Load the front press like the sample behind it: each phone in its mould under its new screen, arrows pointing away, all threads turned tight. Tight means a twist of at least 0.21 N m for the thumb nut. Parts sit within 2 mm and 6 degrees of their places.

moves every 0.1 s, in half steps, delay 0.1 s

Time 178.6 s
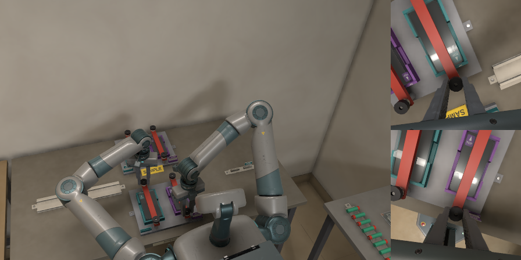C541 R506834493500600499591500541029e571725529 L456834533500600500400500505029e397784474

R498500499501644498500 L502498497500600500500
R500500500501644498500
R500500500501644498500e473440410
R500500500501636498500
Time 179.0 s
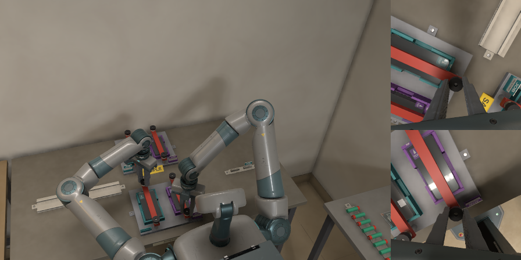C541 R506834493500600499592500461029e569714516 L456834533500600500421500562029e398786475

R500500500501598498500
hold
hold
hold
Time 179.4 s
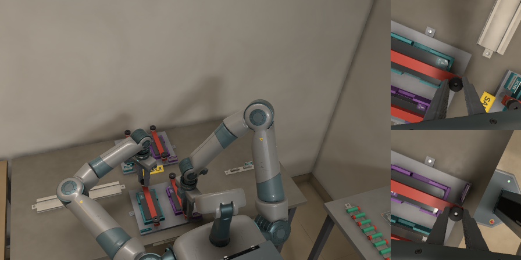C541 R506834493500600499553500415029e566707504 L456834533500600500423501564029e398786475

hold
hold
R501498498500488500511 L502498497502488501511
R501498498500470500500 L502498497500472500500
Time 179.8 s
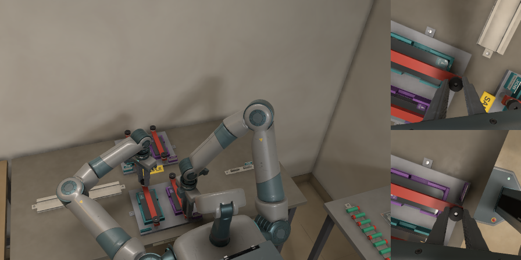C541 R506834493500600499551500414029e566707504 L456834533500600500423501564029e398786475

R501500498501432498500 L502498497500434500500
R503500500502398501500e515542569 L501498498500396500500e501486498
R503500500502372501500 L500498500499370502500
R503498500500362500500 L501498498499360502500
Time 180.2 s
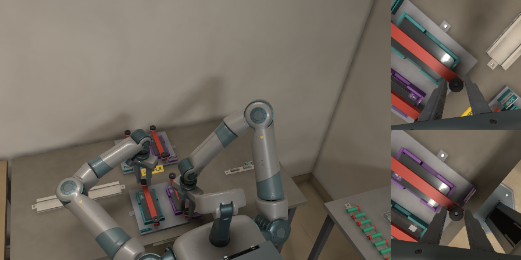C541 R506834493500600500581500441040e567710510 L456834533500600500404500528040e398785475

R503498500500358500500e515570589 L501498498500356500500e500482497
R500498500500358500500 L503498500500356500500
R500500500500356500500 L501498498502354501500
R501498498500356500500e508572569 L501498498500354500500e501482496
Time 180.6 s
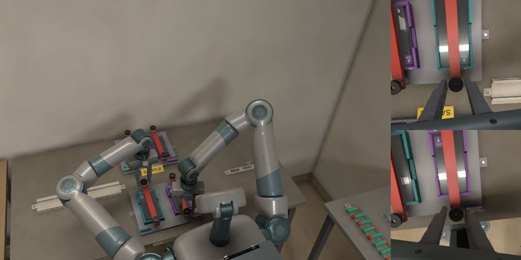C541 R506834493500600500598500518040e570720524 L456834533500600500414500449040e397782474

R501500498500356500500 L501498498500356500500
R501498498500358500500e502568556 L501498498500356500500
R501500498500358500500 L501498498500356500500
R501498498500358500500e498566548 L501498498500354500500e502480497
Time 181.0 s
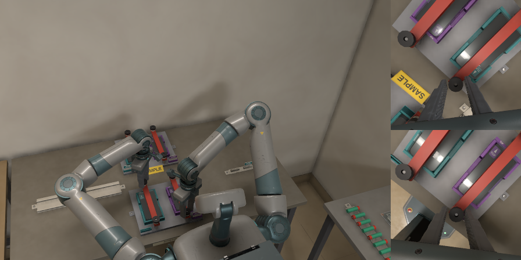C541 R506834493500600500554500584040e571732535 L456834533500600500479500402040e397779473

R503500500500356500500 L501498498500354500500
R501498498500356500500e496562541 L501498498500354500500
R501500498500356500500 L502498497500356500500
R501500498500356500500e493560534 L501498498500356500500e504476498
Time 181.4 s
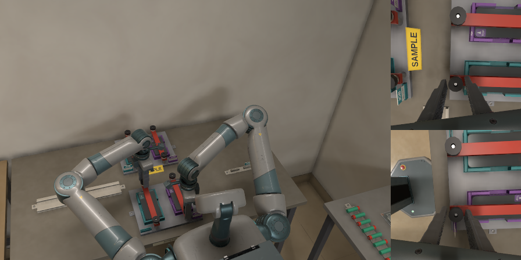C541 R506834493500600500475500597040e571743542 L456834533500600500558500419040e398775472

R501500498500356500500 L501498498500356500500
R503498500500356500500 L501498498500354500500
R501498498500356500500e493558527 L501498498500354500500e507476497
R501498498500358500500 L501498498500354500500
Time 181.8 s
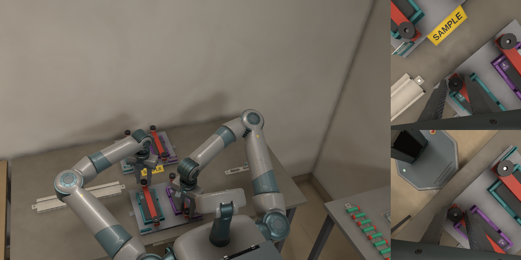C541 R506834493501600500412500547040e569753547 L456834533500600500599500488040e398772471

R501500498500358500500 L503498500500356500500
R501500498499356502500e491558520 L501498498500356500500e508472496
R501500498499356502500 L501498498500356500500
R501498498499356502500 L501498498500354500500
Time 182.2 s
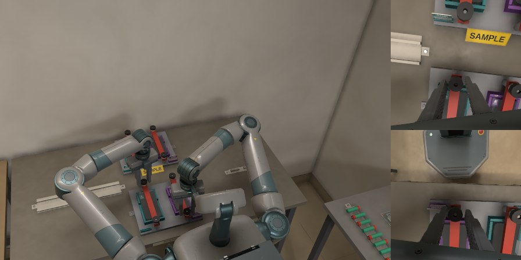C541 R506834493500600500405500468040e567762551 L456834533500600500576500565040e399767471

R501498498500356500500 L501498498500354500500e507470493
R501500498502356501500 L501498498500362500500
R501500498502356501500e488552511 L501496498502402501500
R501500498500356500500 L502498497502446501500
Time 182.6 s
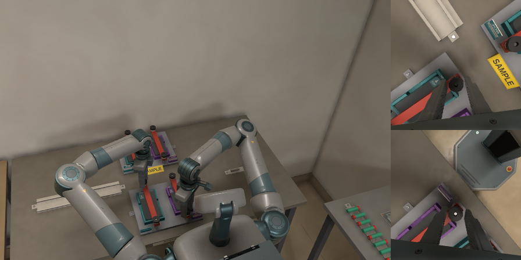C541 R506834493500600500460500409040e565771553 L456834533500600499505501600040e400762469

R501498498500356500500 L504498498
R501498498500364500500
R501498498500402500500
hold
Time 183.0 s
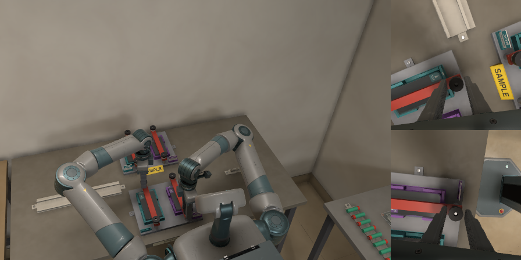C541 R506834493500600500537500407040e562779555 L457834533499600500490500600040e401760469

hold
hold
R501500498
hold
R501500498500506500460 L501498498500506500460
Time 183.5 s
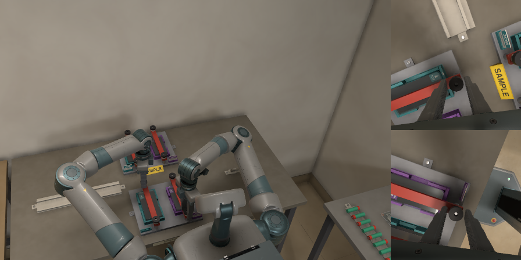C541 R506834493500600500551500414040e561782555 L457834533499600500490500600040e401760469

R501498498500516500500 L501498498500518500500
R501498498500546500500e512484501 L501498498500546500500
R503498500500584500500 L500498497500584500500
R503498500500616500500 L500498497500618500500
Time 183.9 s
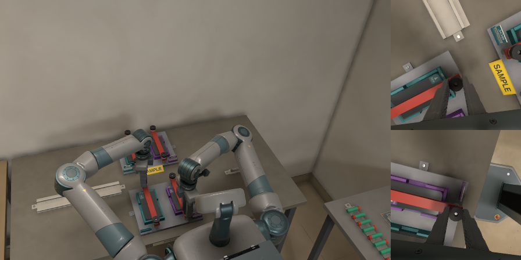C541 R506834493500600500537500407029e561781555 L457834533500600500506500600029e401761469

R503498500500632500500e521452495 L501498498500636500500e493532507
R503498500500638500500 L501498498500642500500
R501498498500640500500 L501498498500644500500
R502498497500640500500 L501498498500644500500e496530509
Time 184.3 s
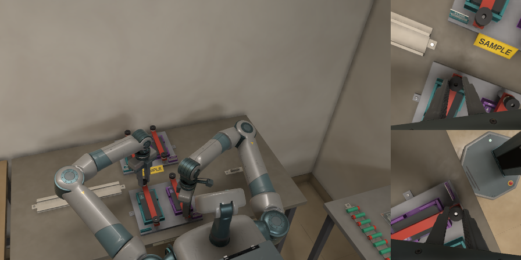C541 R506834494500600500465500406029e564773554 L457834533500600500573500569029e399765470

R502498497500642500500 L501498498500646500500
R502498497500642500500e514444483 L501498498500646500500
R501498496500642500500 L501498498500646500500
R501498496500642500500 L501498498500646500500e500526510
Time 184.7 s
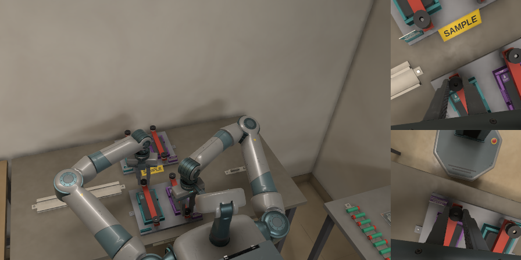C541 R506834494500600500408500461029e567765552 L456834533500600500600500492029e398770471

R501498496500640500500 L503498500500646500500
R501498496500640500500 L503498500500646500500
R499498494500642500500e506448477 L503498500500644500500e502524511
R499498494500642500500 L504498498500644500500
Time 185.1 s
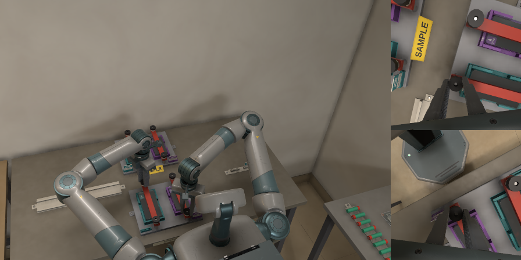C541 R506834494500600500408500539029e569756549 L456834533500600500561500421029e397775472

R498498496500642500500e507444473 L504498498500646500500
R498498496500640500500 L504498498500646500500
R498498496500642500500e506442467 L504498498500646500500e503520510
R498498496500642500500 L504498498500646500500
